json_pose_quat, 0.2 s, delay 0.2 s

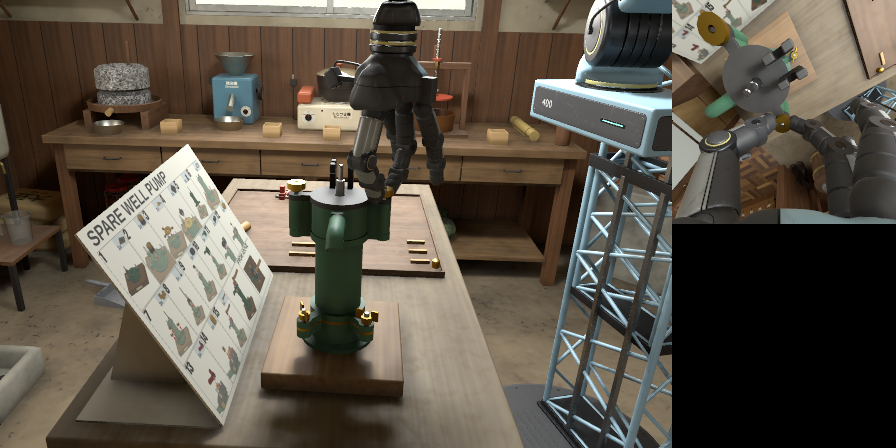R 629 278 1155, 0 -1 -100, -77 -64 1, 12, tips 0 -21 175, 30 95 176, 0 14 177, -30 96 176. Base. Camera 859 985 1392, -21 -90 -37, -98 21 2
{"arm": {"position": [0.629, 0.278, 1.155], "rotation": [0.004, 0.904, -0.427, 0.002], "gripper": 0.012, "thumb": [0.000, -0.021, 0.175], "index": [0.030, 0.095, 0.176], "middle": [0.000, 0.014, 0.177], "ring": [-0.030, 0.096, 0.176]}, "base": [0.000, 0.000, 0.000]}

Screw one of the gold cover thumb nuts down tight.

{"arm": {"position": [0.628, 0.278, 1.153], "rotation": [0.004, 0.904, -0.428, 0.002], "gripper": 0.014, "thumb": [0.000, -0.023, 0.174], "index": [0.030, 0.094, 0.176]}}
